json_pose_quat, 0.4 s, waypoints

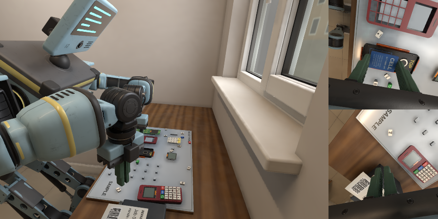R 477 -289 114, 0 0 -100, 52 86 0, 6. L 431 0 58, 0 0 -100, 100 -2 0, 52. Base. Camera 613 -682 460, -8 94 -34, 99 10 4
{"right": {"position": [0.477, -0.289, 0.114], "rotation": [0.002, -0.268, -0.963, 0.001], "gripper": 0.006}, "left": {"position": [0.431, 0.000, 0.058], "rotation": [0.001, -0.712, -0.702, 0.000], "gripper": 0.052}, "base": [0.000, 0.000, 0.000]}

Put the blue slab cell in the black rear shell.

{"right": {"position": [0.478, -0.289, 0.114], "gripper": 0.008}, "left": {"position": [0.424, -0.008, 0.057], "rotation": [0.000, -0.713, -0.702, 0.002], "gripper": 0.042}}
